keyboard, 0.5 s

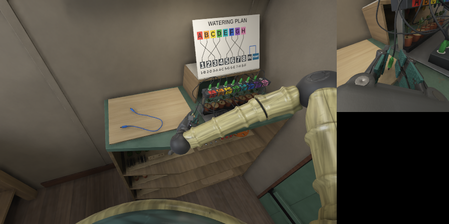R 131 589 568, 35 23 91, 81 40 -42, 24. Base. Camera 1518, 0 70 72, 100 0 0

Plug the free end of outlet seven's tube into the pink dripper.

> d1 f1 w4 i1 e1 l1
